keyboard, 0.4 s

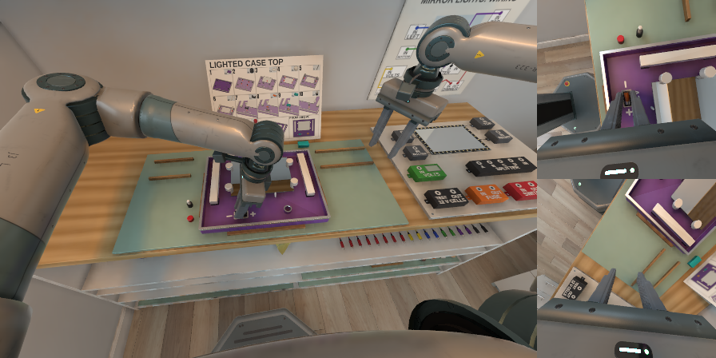R 319 402 442, 0 100 0, -59 0 81, 50. L -85 530 316, -31 95 -4, -11 0 99, 19. Base. Camera 574, 0 77 63, 100 0 0

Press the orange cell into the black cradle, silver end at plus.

L> r2
